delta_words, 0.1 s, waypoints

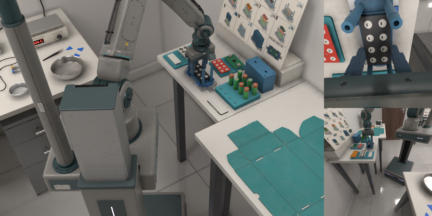R 86 1049 1284, -7 99 13, -88 0 -48, 45. Base. Camera 1899, -4 70 71, 100 6 0

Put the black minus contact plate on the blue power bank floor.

R down 8 away 1 tipright 1 close 2 B500500500
